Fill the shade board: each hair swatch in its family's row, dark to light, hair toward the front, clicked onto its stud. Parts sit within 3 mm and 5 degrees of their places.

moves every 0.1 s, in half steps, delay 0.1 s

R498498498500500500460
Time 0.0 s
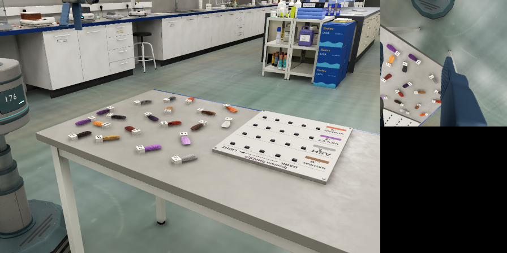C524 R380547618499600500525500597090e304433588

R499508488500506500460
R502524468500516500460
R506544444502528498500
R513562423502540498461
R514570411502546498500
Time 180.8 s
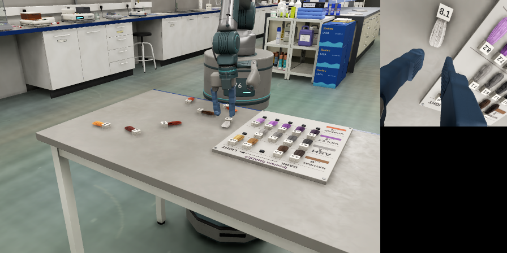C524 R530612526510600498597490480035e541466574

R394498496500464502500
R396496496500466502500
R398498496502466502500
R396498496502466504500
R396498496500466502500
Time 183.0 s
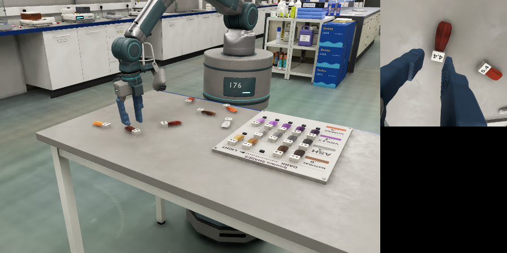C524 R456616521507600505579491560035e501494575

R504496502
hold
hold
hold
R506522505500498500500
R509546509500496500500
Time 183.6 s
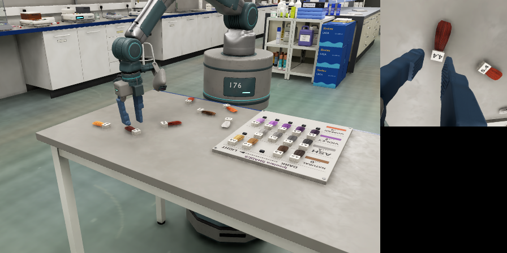C524 R456616521507600505579491560035e501495575

R507548509500496500500
R502530504
R502516502
R502506500
R502500500
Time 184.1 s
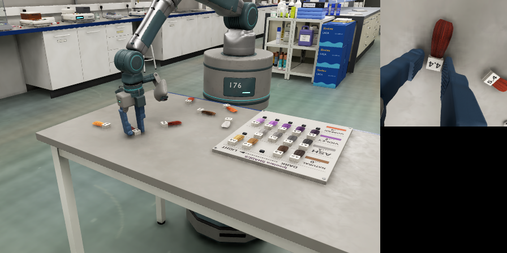C524 R457626522507600506578491562035e500500574

hold
hold
R504498502500500500465
hold
R502496502
hold
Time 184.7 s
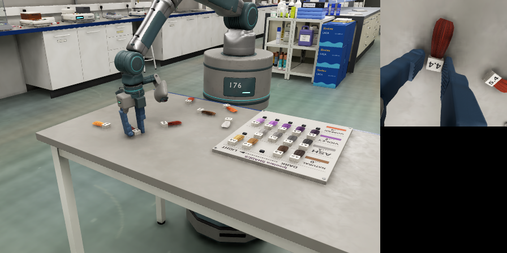C524 R457627522507600506578491562025e500500574

hold
hold
R504478502
R508458503
R526446501500506500500
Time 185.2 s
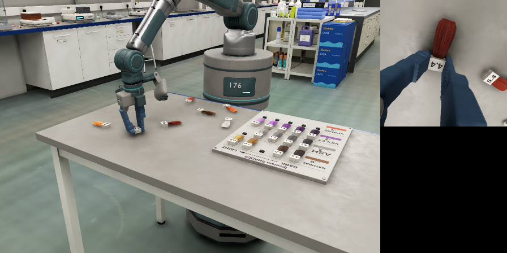C524 R457622522507600505578491562025e501496574

R548450500500512500500
R577458499500516500500
R597470499500520500500
R607482498500522498500
R607490500500522498500
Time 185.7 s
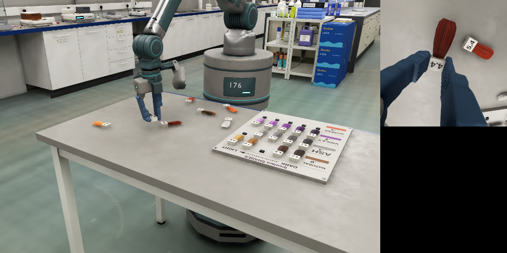C524 R478613521507600504587492549025e513481575

R605494500500522498500
R607496500500524498500
R607496498500524498500
R607496498498522498500
R607498500498522498500
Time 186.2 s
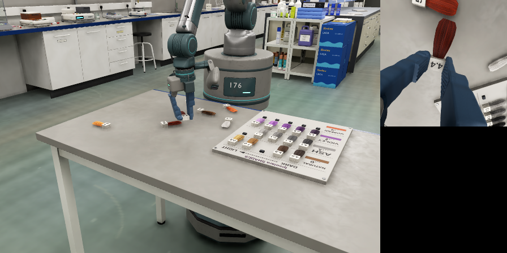C524 R507613521508600503596491528025e527473572

R605498500500522498500
R607498498500522498500
R607496498498524498500
R607496500498524498500
R607496500500522498500
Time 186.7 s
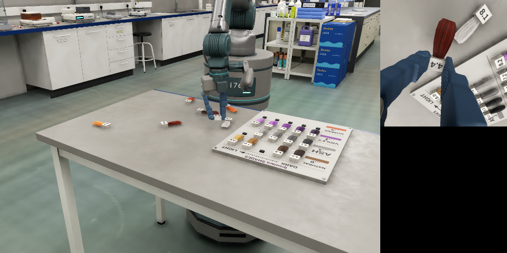C524 R535613520509600500599491506025e543468571

R607496498500522498500
R605498498500522498500
R605498500498522498500
R605498500498522498500
R605496498500524500500
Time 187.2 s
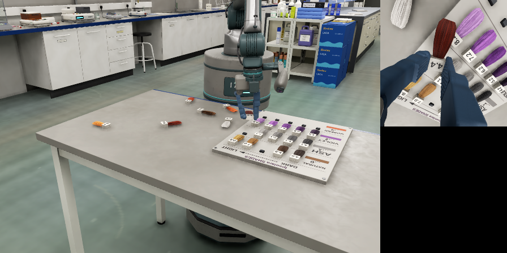C524 R564613520509600498598491485025e560466570

R605496498500524498500
R605496500498522498500
R605496500498522498500
R605496500500522498500
R605498500500522498500
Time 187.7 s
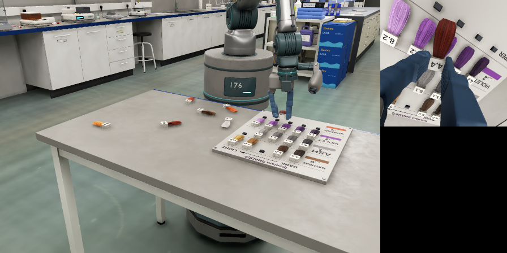C524 R593612519508600497593491463025e578467571

R603498500500522498500
R599498499498522498500
R587506500498520498500
R568516500500516498500
R542526501500510498500
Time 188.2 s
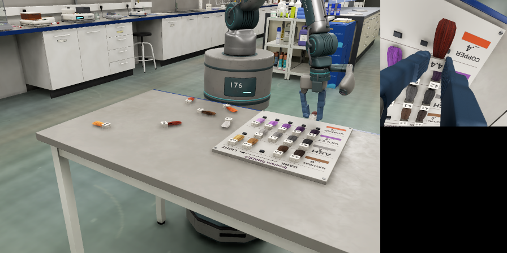C524 R618615518507600495584491446025e593471571

R520528500
R506516501498502498500
R500502502
hold
hold
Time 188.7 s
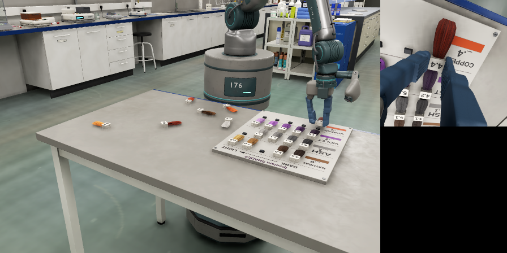C524 R621619518508600495582490444025e595474570

hold
hold
R496498502
hold
hold
R498496502
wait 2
R498500502
R498504504
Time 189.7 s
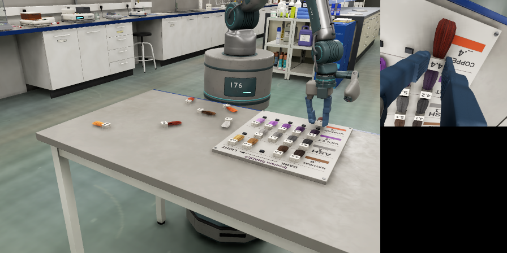C524 R620619518508600495582490444025e595474570

R500508504500500502500
R500510504
R500508504
R498508502
R498508502
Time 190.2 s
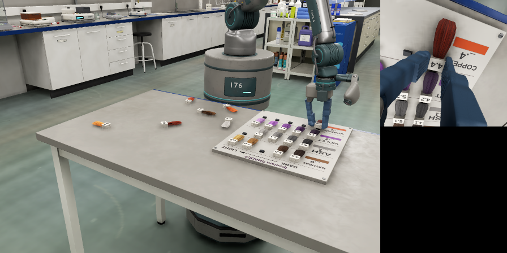C524 R620622519507600495583491444025e596476569

R498508502
R498508502
R498510502
R498514502
R498520502
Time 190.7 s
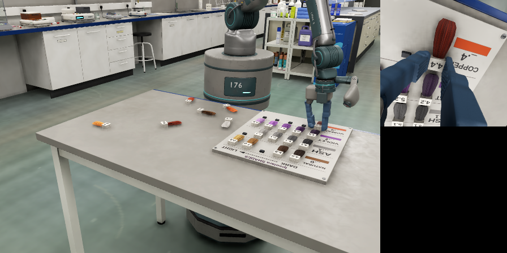C524 R620624519507600495582491444025e596478568

R498522502
R498498502
hold
hold
hold
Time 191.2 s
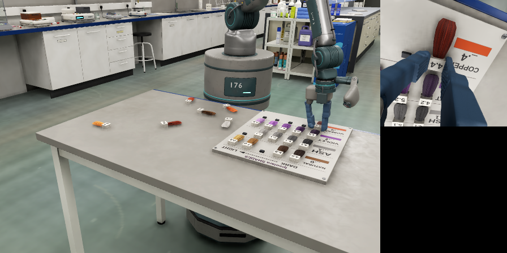C524 R620624519507600495582491444025e596478568

hold
hold
R498494502
R498492502
hold
hold
R498492502500500498510
R500494500
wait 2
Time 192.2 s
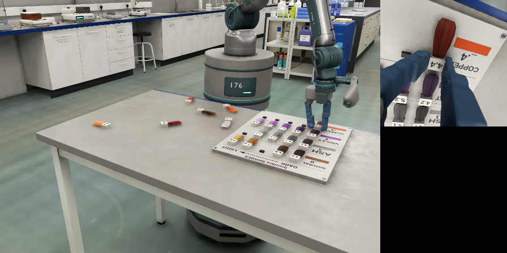C524 R620623518507600495582491444035e596477568

hold
hold
hold
R498476504
R492454503
R473446505498502500500
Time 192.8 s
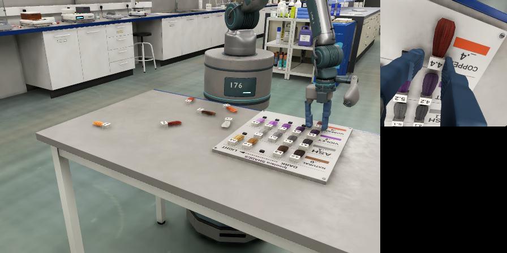C524 R620620518508600495582491444035e595474570

R451452506500506500500
R424470509500510500500
R404490511500512500500
R396498512500512500500
R396498512502512502500
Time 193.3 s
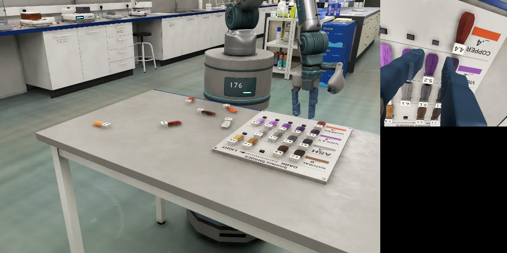C524 R602612520508600494578490438035e582466572

R396498512500512502500
R394500512500512500500
R394500514500512500500
R394498512500512502500
R396498512500514502500
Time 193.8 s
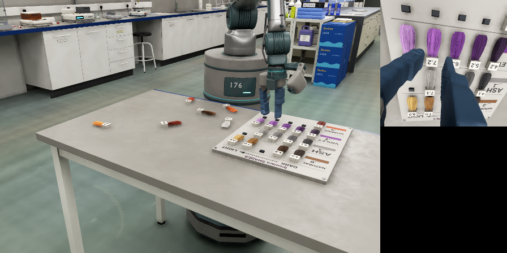C524 R571613524507599493569490428035e565463572

R396498512502514502500
R394498512502512502500
R394498512500512502500
R396500514500512502500
R396500514500512502500
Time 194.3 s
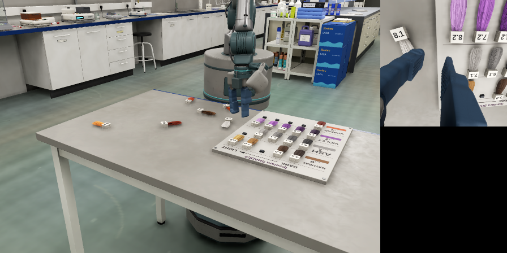C524 R545613526506600493561490421035e547463574

R396498512500514502500
R396498512500514502500
R398498512500512502500
R398498512502512502500
R398498512502514502500
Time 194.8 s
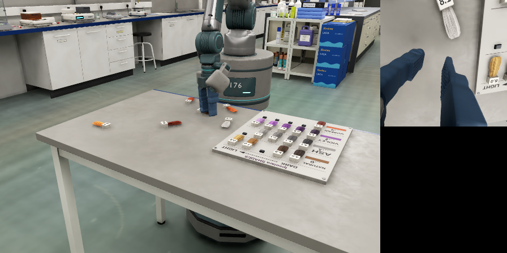C524 R517613529506600492551490414035e531465578

R398500512500514502500
R398498512500512502500
R400498513500512502500
R412498512500512502500
R428500510500510502500
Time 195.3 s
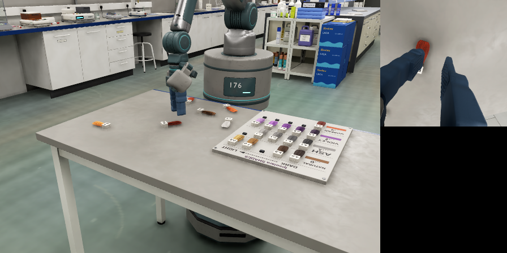C524 R488613532505600492540490409035e516470582

R451510506500506502500
R467520504500504502500
R483516504
hold
hold
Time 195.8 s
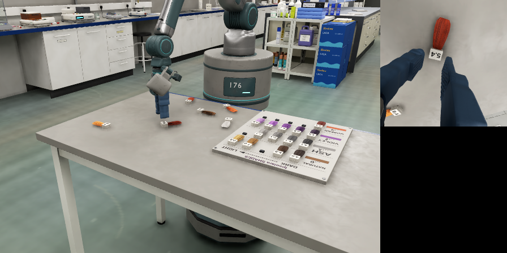C524 R478617533504600492536491407035e510474582

hold
hold
hold
R504496500
R506496501
hold
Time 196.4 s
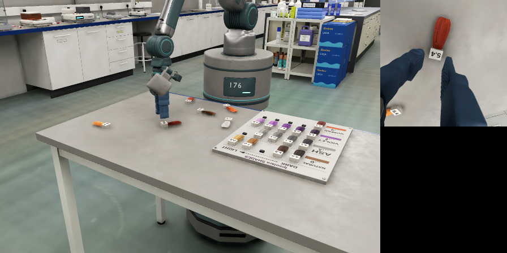C524 R478617533504600492536491407035e511474582

hold
hold
R506520503500498500500
R509542505
R508544503500498500500
R504528500
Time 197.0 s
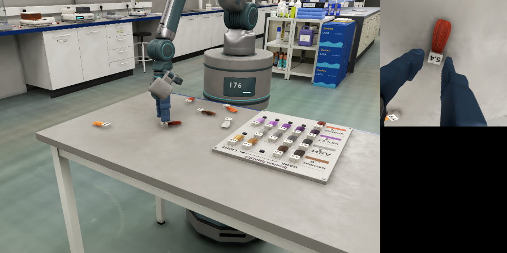C524 R479623534504600492537491407035e509479579

R504516502
R502506502
R502502502
hold
hold
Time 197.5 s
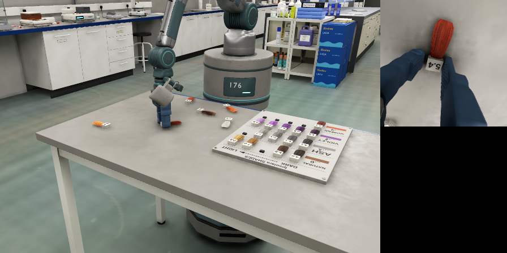C524 R480627534504600492537491408035e508481578

hold
R502496502500500500465
hold
hold
hold
hold
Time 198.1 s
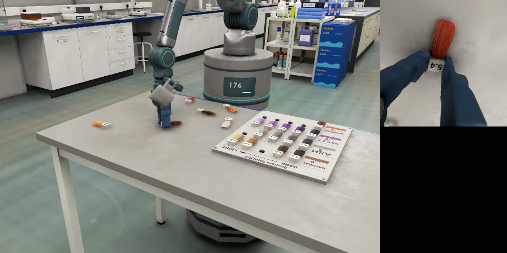C524 R480626534504600492537491408025e508481578

hold
R502478502
R506458501
R526448501500498500500
R550450500500494500500
R577458497500490500500
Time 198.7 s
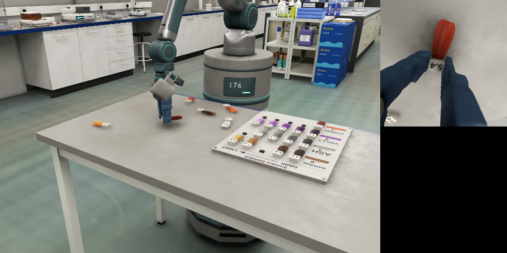C524 R483618534504600491538491408025e514473581

R597470495500488500500
R607482494500486498500
R609490494500486498500
R607494496500488498500
R607496496500488498500
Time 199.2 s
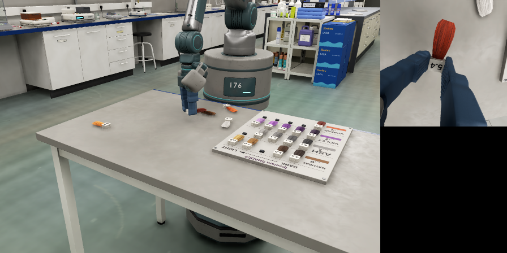C524 R510613532504600492549491413025e530465579

R607498494500486498500
R609498494498486498500
R607496496498486498500
R607496496500486498500
R607498494500488498500
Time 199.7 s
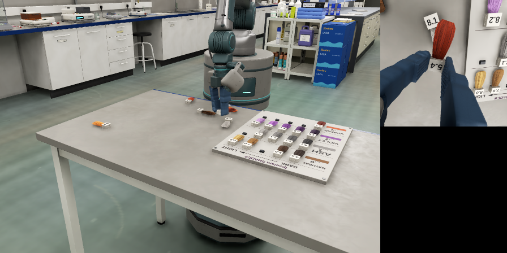C524 R539613530506600493560491420025e547462575

R607498494498488498500
R607496496498486498500
R607496496500486498500
R607496494500488498500
R607496494500488498500
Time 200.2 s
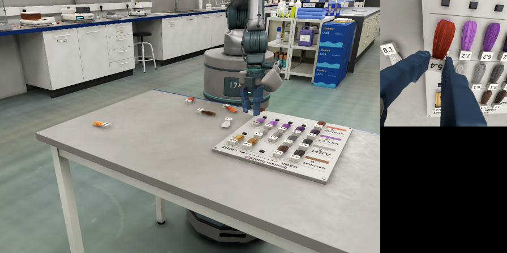C524 R568613529506600493569491428025e565462574

R607496496500486498500
R607496496500486498500
R605498494498486498500
R601500494498488498500
R589506496500490498500
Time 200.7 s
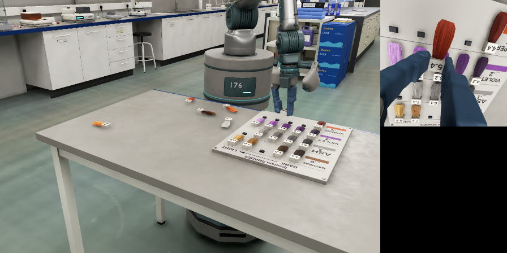C524 R597612527507600494577491437025e583464574

R569516498500490498500
R542526499
R520528498
R508516499
R500504502500498498500
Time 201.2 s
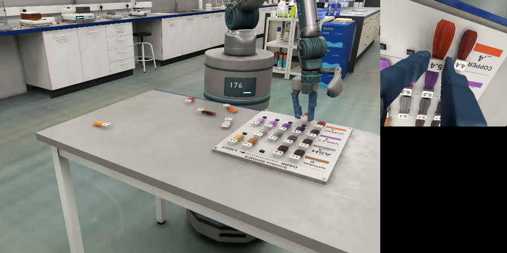C524 R611619526508600495581490442025e590470572

R498498504
hold
hold
hold
R496498502
hold
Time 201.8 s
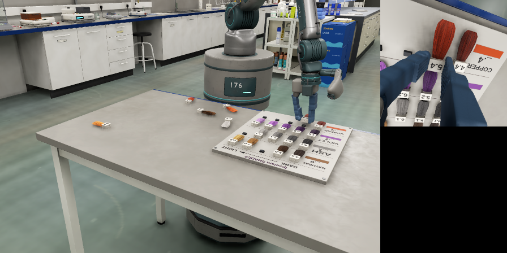C524 R611619526509600495581490442025e590470571

R496496504
hold
hold
hold
R498500502
R498506502
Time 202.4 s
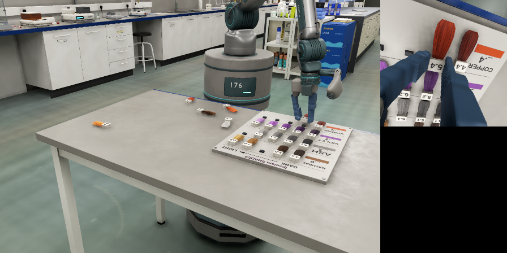C524 R610619526509600495581490442025e590470571

R498508502498500500500
R498508500
R498508502
R498508502
R498508502
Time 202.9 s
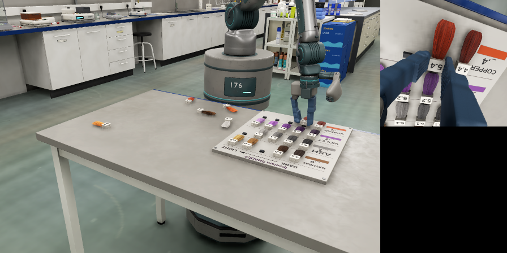C524 R610622526509599494581490442025e590472570

R500508502
R500510502
R498510502
R498514502
R498518502
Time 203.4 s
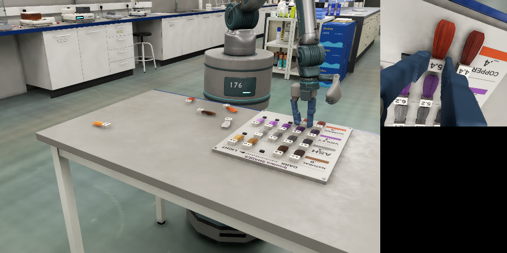C524 R610623526509599495581490442025e591473569

R498498502
hold
hold
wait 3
R498496502
R498492502
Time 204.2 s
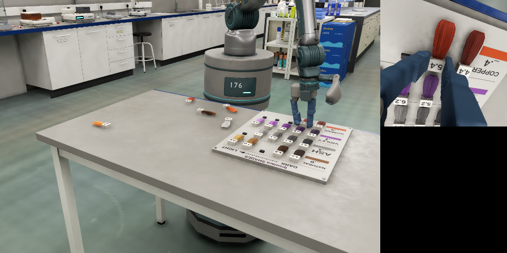C524 R610624526509599495581490442025e591473569

hold
hold
R500494502500500500510
hold
hold
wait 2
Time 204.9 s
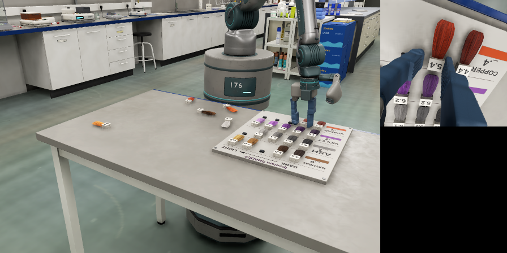C524 R610623526509599495581490442035e591473569

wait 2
R498476502
R492456503
R473446505500494500500
R449452504500488500500
R421470505500482500500
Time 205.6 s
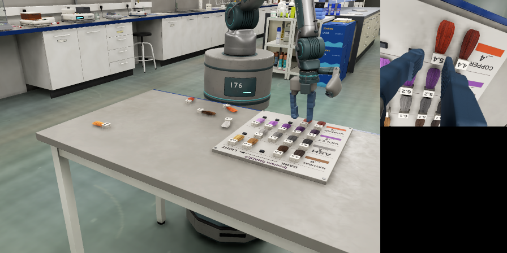C524 R607614526509599495583490445035e585465574

R399490506500476500500
R390498508500474500500
R388498507500474500500
R388498509500472502500
R390498510500472502500
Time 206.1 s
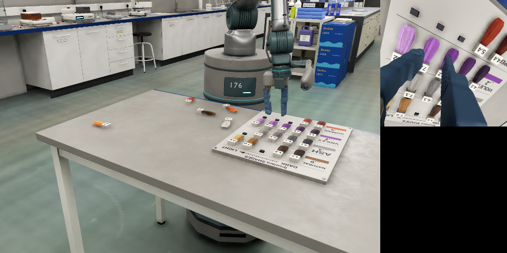C524 R579612528511599497593489465035e567463573

R390500510500474502500
R390500510500474502500
R388498509502472504500
R388498509502472504500
R390500510500474502500
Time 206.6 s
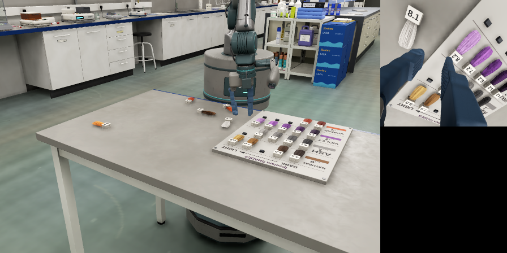C524 R549612530511599499599489491035e548463574

R390500510500474502500
R390498508500474502500
R392498508502474502500
R392498508502474504500
R390498508500472504500
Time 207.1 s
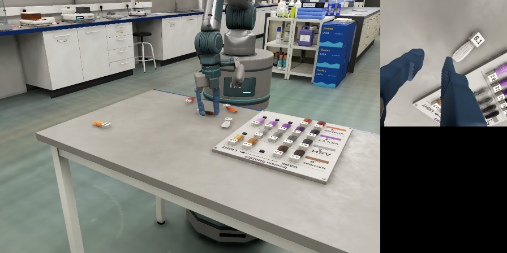C524 R519613532511599502598489516035e530467576

R390498510500472502500
R392498510500474502500
R392498508500474504500
R394498508500474504500
R392496508502474502500
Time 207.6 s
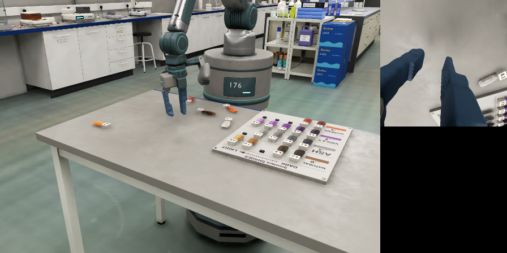C524 R489613534510599503591490541035e515473580

R392496508502474502500
R392498508500474502500
R394498510500474502500
R394498510500474504500
R394496508500474504500
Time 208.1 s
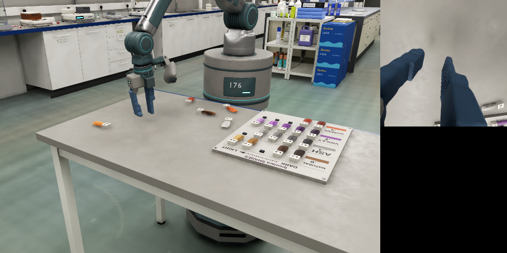C524 R459613536509599506578490562035e500484583

R394496508500474502500
R394498508500474502500
R409498508500476502500
R427500508500482502500
R447510506500486504500
